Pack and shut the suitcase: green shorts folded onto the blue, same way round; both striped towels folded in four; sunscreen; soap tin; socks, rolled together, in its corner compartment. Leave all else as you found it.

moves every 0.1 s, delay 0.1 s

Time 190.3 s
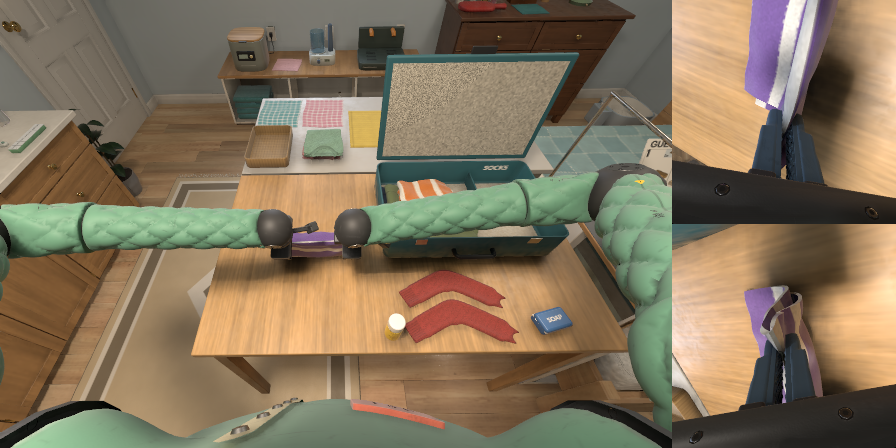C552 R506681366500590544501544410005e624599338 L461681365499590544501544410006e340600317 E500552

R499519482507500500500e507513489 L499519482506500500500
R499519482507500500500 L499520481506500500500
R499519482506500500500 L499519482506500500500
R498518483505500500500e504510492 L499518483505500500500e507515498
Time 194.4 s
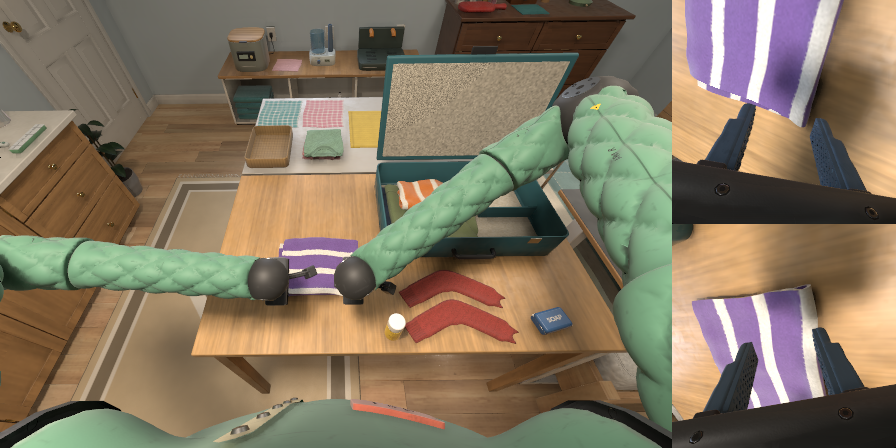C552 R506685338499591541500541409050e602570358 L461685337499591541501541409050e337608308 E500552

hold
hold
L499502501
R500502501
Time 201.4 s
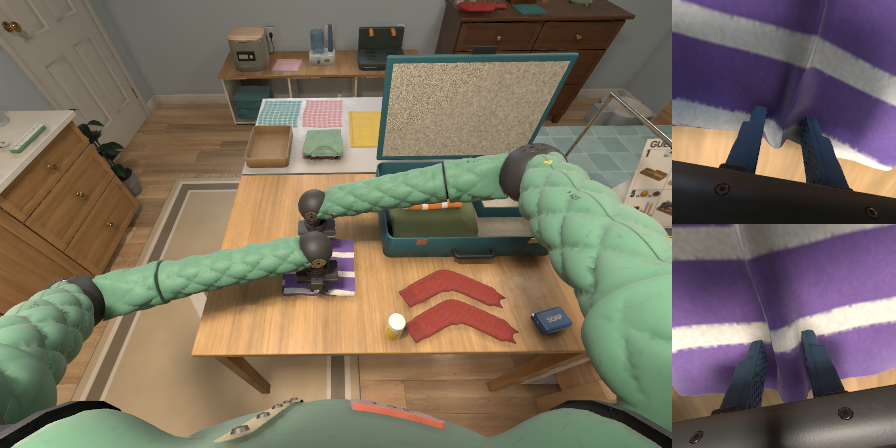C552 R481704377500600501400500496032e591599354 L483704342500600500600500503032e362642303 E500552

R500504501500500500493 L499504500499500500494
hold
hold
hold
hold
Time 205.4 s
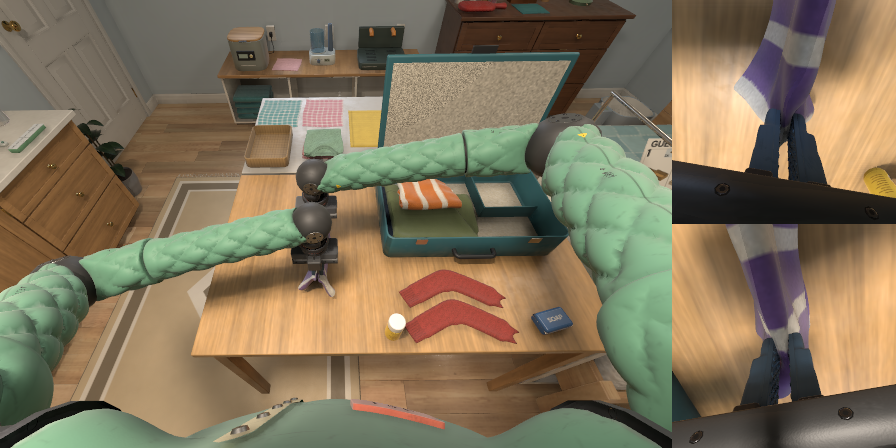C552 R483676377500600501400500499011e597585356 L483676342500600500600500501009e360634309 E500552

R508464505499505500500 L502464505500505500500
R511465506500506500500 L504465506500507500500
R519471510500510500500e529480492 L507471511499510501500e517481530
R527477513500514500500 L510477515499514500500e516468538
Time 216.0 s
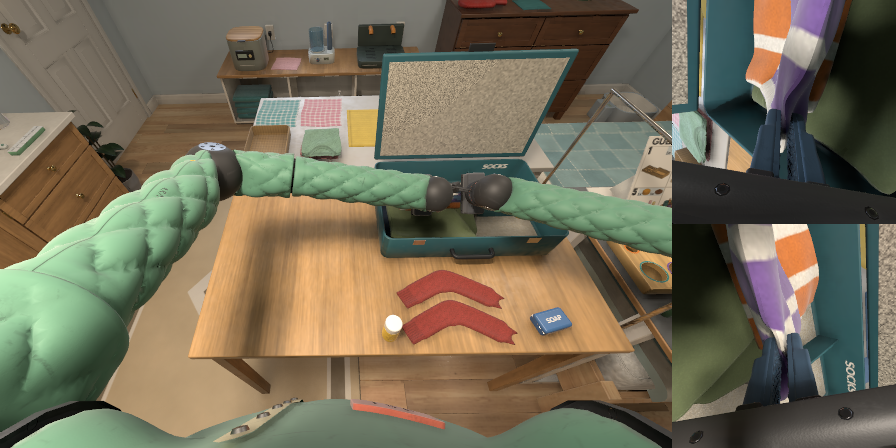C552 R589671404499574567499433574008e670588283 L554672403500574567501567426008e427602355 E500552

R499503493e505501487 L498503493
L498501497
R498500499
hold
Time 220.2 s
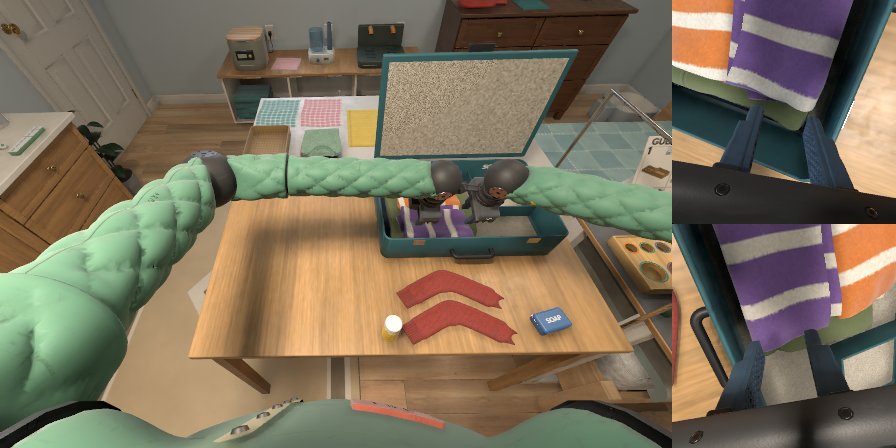C552 R590666381500596529499471596043e672582281 L554666380500596528501528404043e424605353 E500552

R498471493489500500504 L499472494490500500504
R498472493490500500500 L499473494490500500500
R498476494491500500503 L498476494491500500503
R498480495493500500500 L498480495493500500500
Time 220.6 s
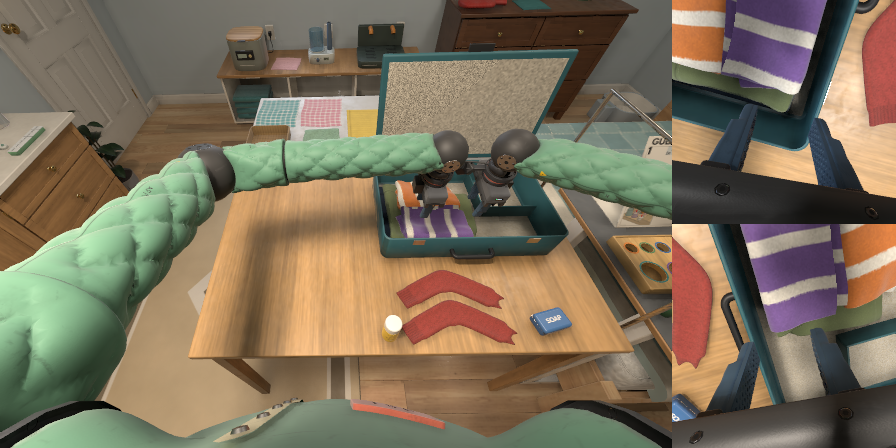C552 R590654378500599514499486599050e672578283 L554654378500599513501513401050e424602354 E500552

R498484496494500500500 L499485496495500500500
R498491497 L499492497497500500500
L499497498
hold
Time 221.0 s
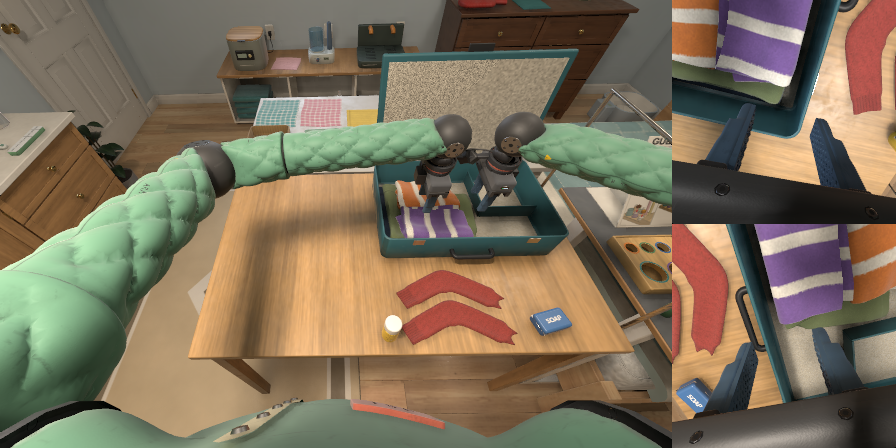C552 R589648377500600507499493600050e672576284 L554649376500600507501507400050e424601355 E500552

hold
R498500494500493499500 L494501499
R498501490499487499503e508492484 L490501498500499500500e516497502
R498501488499485499500 L488500497499499500500
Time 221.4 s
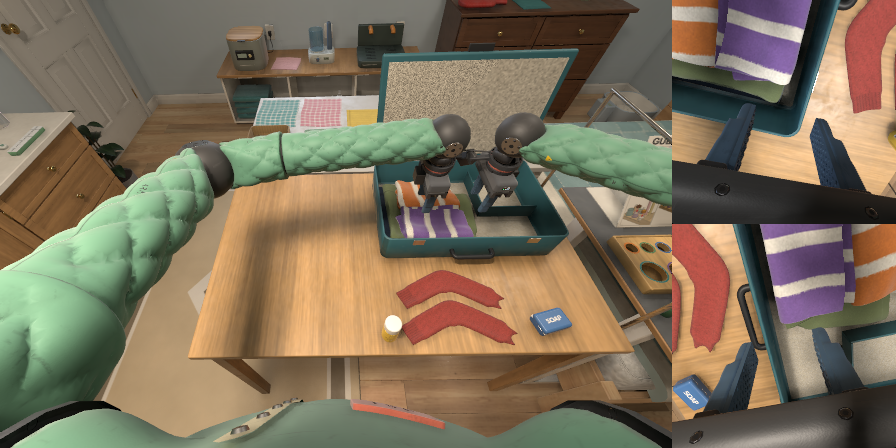C552 R589648375500600507492493599050e672576284 L552649376500600507501507400050e423601355 E500552

R498500488499484500505 L488500497499499500503
R498501487499484500500 L489501497499499500500
R498501488499484499500 L489501498499499500500
R498501488499484499500 L489501498
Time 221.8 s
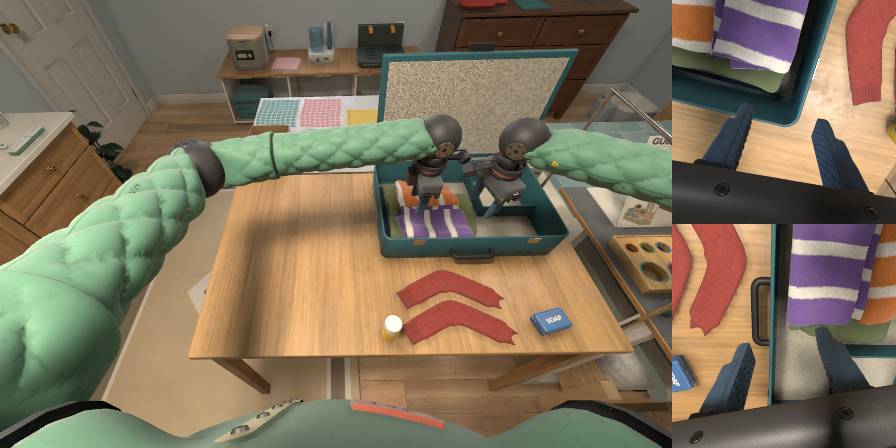C552 R589648370499600506468494595055e674574281 L548648375500600505502505400053e419600355 E500552

R498502488499483500504 L488501498500499500500
R498502489499483500500 L489500498499499500500
R498502489499483499500 L489500498499499500500
R498502488499483499500 L489501498499498500503
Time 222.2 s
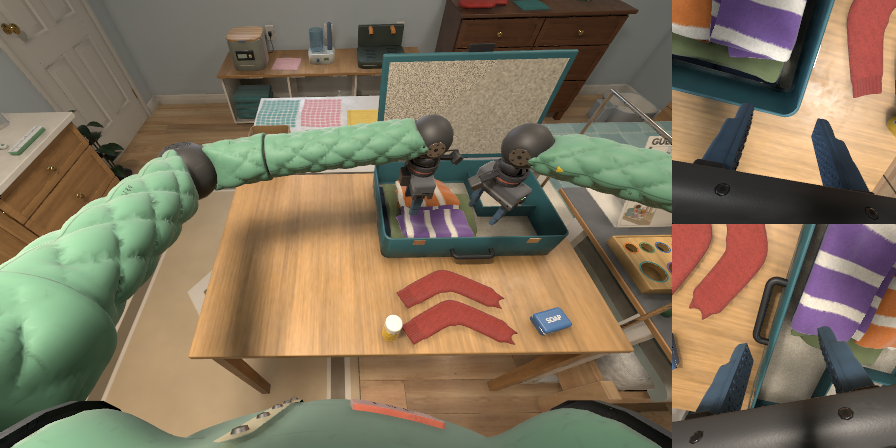C552 R590648366499600504445496584059e675573279 L544648375500600504504504400053e415601354 E500552

R498502488499483499503 L489501497
R497501488499483500500 L489501497499499500500
R497501488500483500500 L489501497
R497502488500482499500 L488501497499499500500
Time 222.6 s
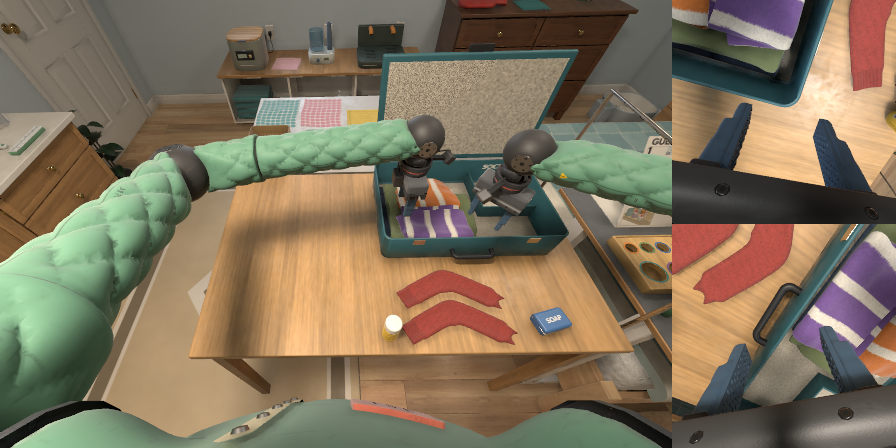C552 R589649361499600503425497566062e676572277 L540648374500600503506503400056e411602353 E500552

R497502487499482499504e507491484 L489500497
R497502487499482499500 L489501497499499500500
R497502488499482499500 L489501497499499500503
R497503488499482499500 L490501497499499500500
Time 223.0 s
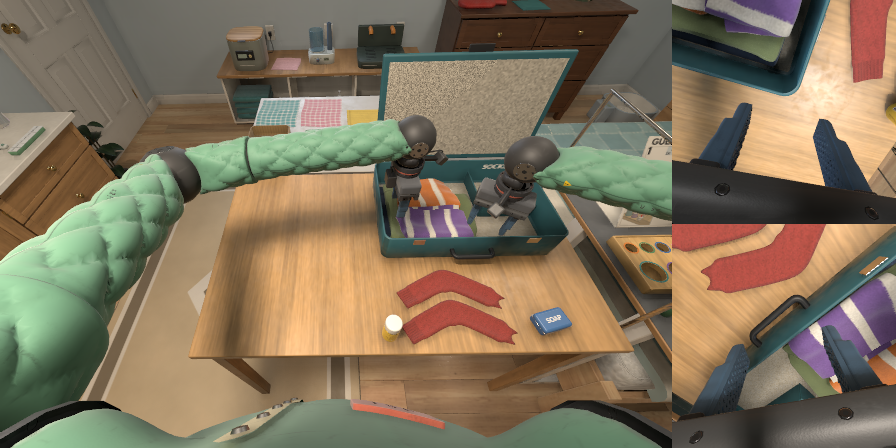C552 R589650356499600502410499543066e677571275 L536648373500600502507502400056e407602353 E500552

R497503488499482500504 L490501497499498500504
R498503489498482500500 L490501497
R498503489499481499500 L490501497
R497503489501482501500 L491500498500499500500
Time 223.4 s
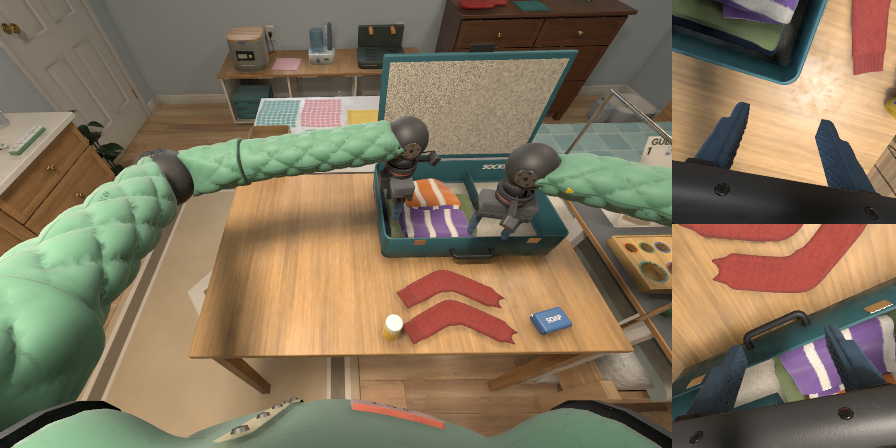C552 R589651352500600500401500516070e678570273 L532648372500600501509501400060e403603352 E500552

R496503488502483503500 L491500498
R497503488504482504500 L491501497500499500500
R497503489504482505500 L491501497
R496503489504483505500 L492501497500499500500
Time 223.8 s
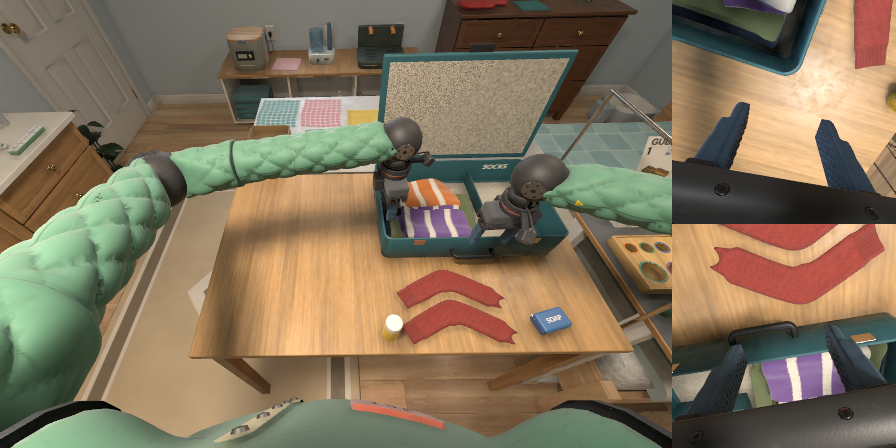C552 R588652347495600504401496488070e680569268 L528649371500600500511501401060e400603351 E500552

R496503490504483505500 L492501497
R496504491504482505500 L492501497500499500500
R496504491504483504500 L492501498
R497503494503490503500
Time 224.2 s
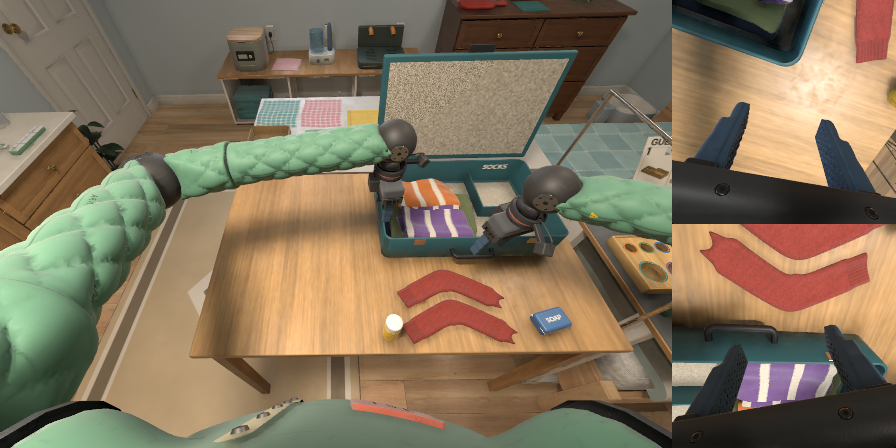C552 R587653343486599508408490462070e683567262 L526649371499600501512501401060e398604351 E500552

L498501499
R499501500
hold
hold
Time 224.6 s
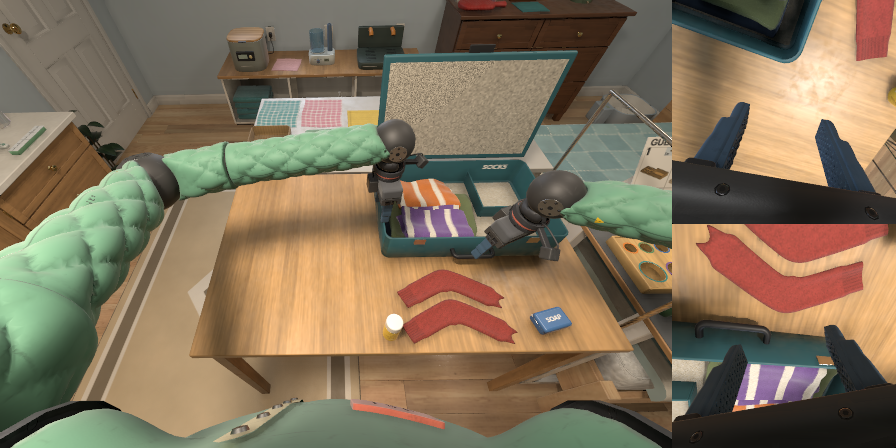C552 R588654343484598509410489457070e684566260 L525649371499600501512501401060e397604351 E500552

R498501500
L499501501
R497501500500499500500 L499501501
R497501500
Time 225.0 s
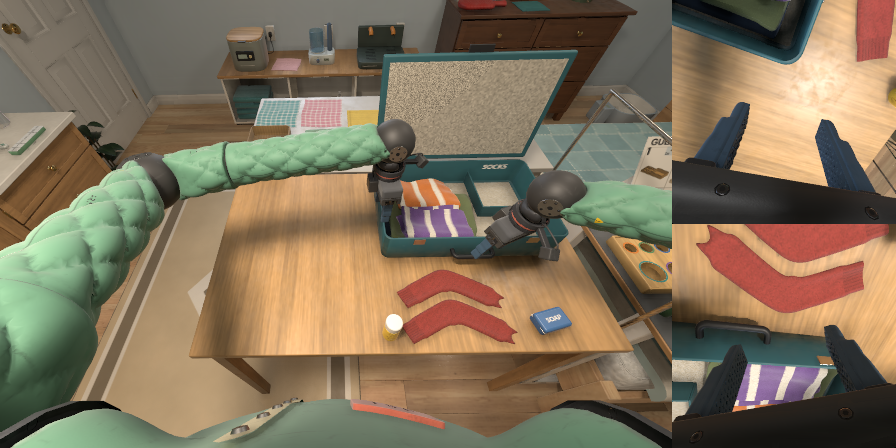C552 R587654342484598509410489457070e683566259 L525649371499600500512501401060e397604350 E500552

hold
hold
R497502495501493502503 L496501498500499500500
R496505491503485504500 L494501497
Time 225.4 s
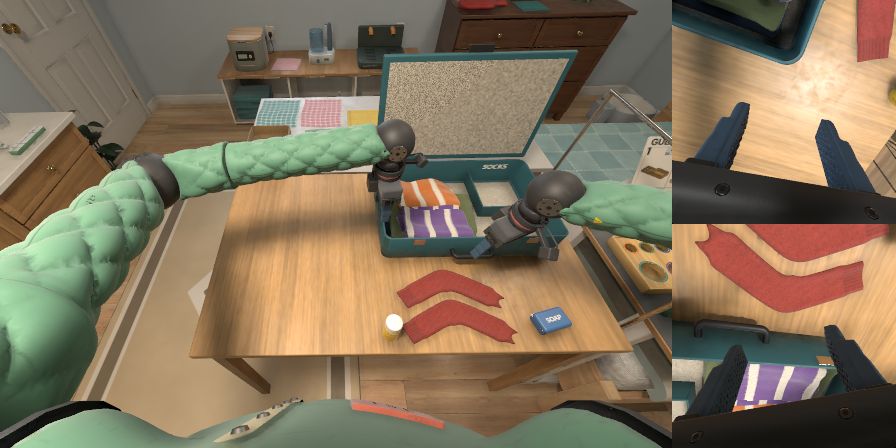C552 R587654342483598509411489455070e683566259 L525649371499600500512501401060e397604350 E500552

R495506490504482504500 L493501497
R495506490505482505500 L493501497500499499500e513498504
R495506490505482505500 L492501497
R495506490504482505500 L492501497500499500500
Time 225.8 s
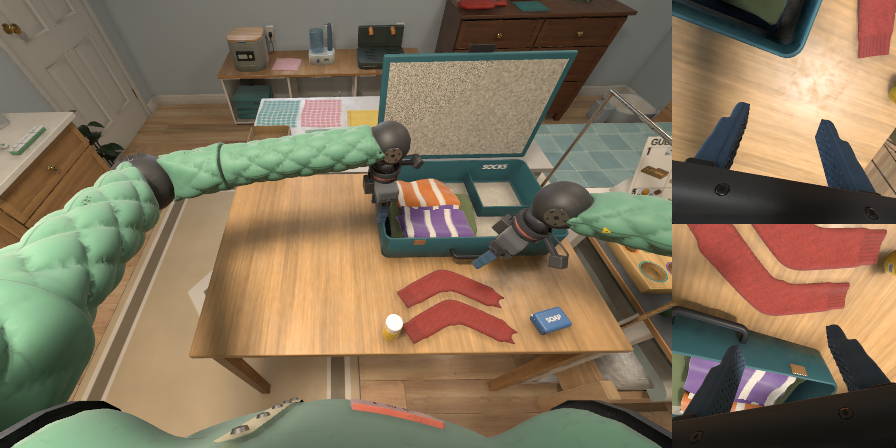C552 R586656339474596509427487433073e684565255 L523649370500600500514500401060e394604350 E500552

R494507491504482505500 L493502497
R494508491504482505500 L494502498500499500500
R494508491504483505500 L493502498
R494508492504483505500 L493503498
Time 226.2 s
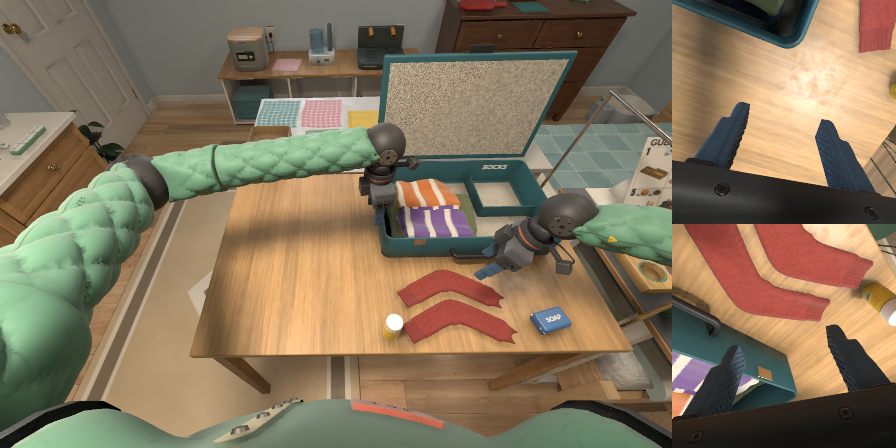C552 R584659335465593507450487415073e685564252 L520649369500600501515501401060e392604350 E500552

R494508492504483504500 L493503498499499500500
R493509491503483504500 L492503498
R492509491503482505500 L492503498500499500500
R491509491504483505500 L492503498
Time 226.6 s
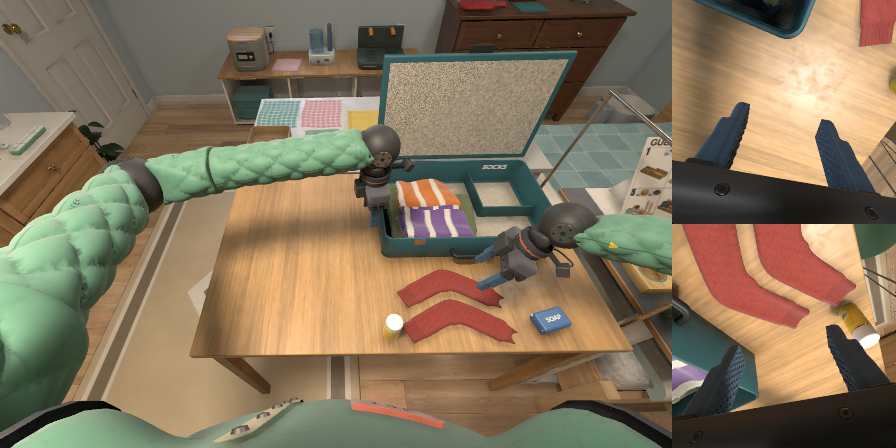C552 R582662331457590502474490404073e685564251 L517650368500600500516500401060e389605348 E500552

R491509491504483505500 L491502497500499500500
R492509490504483504503 L491502497
R491510490504483504500 L491503497500499500500
R490510490503484505500 L490503497
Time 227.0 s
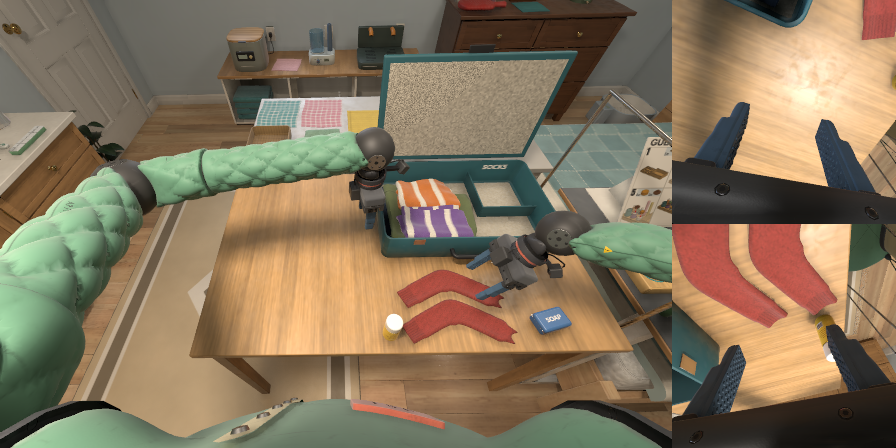C552 R579666327451587496501496400073e685565251 L514651367500600500517500402060e386605347 E500552

R490511489502488508500 L489503497500498500500
R489511489501494510500 L490503497500497500500
R484513489500499513500 L490504496500497500500
R479515489499502515500e501500497 L488504496500496500500
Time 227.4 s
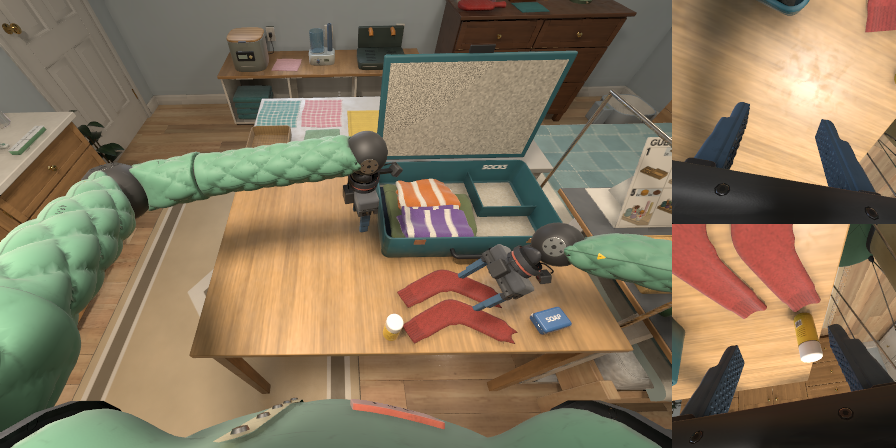C552 R575670322441580491516500401076e685567252 L510651365499600501521501402060e383606345 E500552

R475516489499504516500 L487505496499496500500
R472517490498505516500 L487506495499496499500
R470519488498504515500 L487507495500496499500
R467519488499504515500 L486507495500496500500
